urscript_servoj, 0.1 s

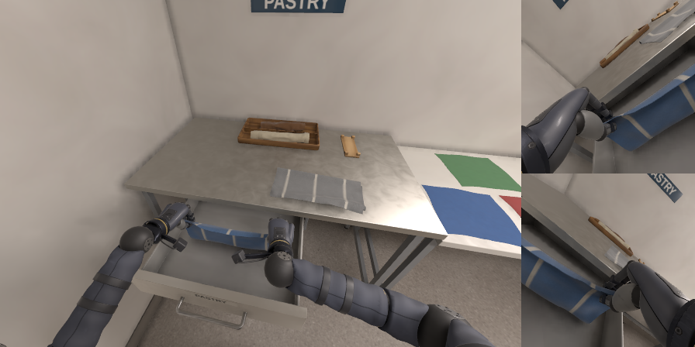R joints 42 15 -81 102 -16 -80 79, 517 48 862, 40 4 -91, 91 10 41, 0, tips 16 37 125, 23 52 126, 4 52 126, -13 47 122, -28 49 109. L joints -10 28 9 112 30 -43 -1, 517 348 860, 41 -2 -91, -91 7 -41, 0, tips 15 -35 125, 20 -50 125, 3 -49 126, -12 -47 122, -28 -88 110. Torso joints 729. Base. Head 11 40. Camera 133 17 1450, 75 15 -64, 20 -98 0
servoj([0.7305, 0.2601, -1.4157, 1.7880, -0.2755, -1.3909, 1.3849]) # right
rq_move(255) # right
set_thumb([0.016, 0.037, 0.125]) # right
set_index([0.023, 0.052, 0.126]) # right
set_middle([0.004, 0.052, 0.126]) # right
set_ring([-0.013, 0.047, 0.122]) # right
set_little([-0.028, 0.049, 0.109]) # right
servoj([-0.1760, 0.4877, 0.1498, 1.9619, 0.5321, -0.7432, -0.0227]) # left
rq_move(255) # left
set_thumb([0.015, -0.035, 0.125]) # left
set_index([0.020, -0.050, 0.125]) # left
set_middle([0.003, -0.049, 0.126]) # left
set_ring([-0.012, -0.047, 0.122]) # left
set_little([-0.028, -0.088, 0.110]) # left
set_torso([0.729])
set_base([0.000, 0.000, 0.0000])
set_head([0.1997, 0.6988])

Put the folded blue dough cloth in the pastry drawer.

servoj([0.7040, 0.2632, -1.4293, 1.7876, -0.2945, -1.3862, 1.3951]) # right
set_thumb([0.019, 0.071, 0.110]) # right
set_index([0.019, 0.032, 0.117]) # right
set_middle([0.005, 0.042, 0.121]) # right
servoj([-0.2129, 0.4852, 0.1532, 1.9589, 0.5376, -0.7173, -0.0314]) # left
set_thumb([0.019, -0.067, 0.110]) # left
set_index([0.019, -0.032, 0.118]) # left
set_middle([0.005, -0.040, 0.121]) # left
set_little([-0.028, -0.089, 0.110]) # left
set_base([0.000, 0.000, -0.0001])
set_head([0.1981, 0.6996])
